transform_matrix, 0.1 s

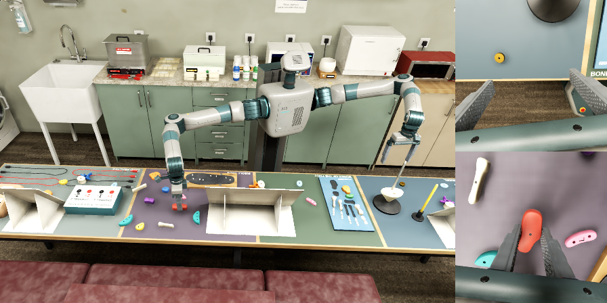R 389 -737 40, 0 0 -100, -97 23 0, 34. L 564 398 167, 0 0 -100, -24 -97 0, 128. Base. Camera 1439 -879 1178, -74 28 -61, 34 94 2
right matrix: -0.226 -0.974 0.000 0.389 -0.974 0.226 0.003 -0.737 -0.003 0.001 -1.000 0.040; gripper: 0.034
left matrix: 0.971 -0.239 0.003 0.564 -0.239 -0.971 0.000 0.398 0.003 -0.001 -1.000 0.167; gripper: 0.128
base: 0.000 0.000 0.000

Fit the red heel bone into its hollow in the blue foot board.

right matrix: -0.225 -0.974 -0.002 0.389 -0.974 0.225 0.003 -0.738 -0.002 0.003 -1.000 0.063; gripper: 0.000
left matrix: 0.971 -0.239 0.003 0.564 -0.239 -0.971 -0.001 0.398 0.003 0.000 -1.000 0.167
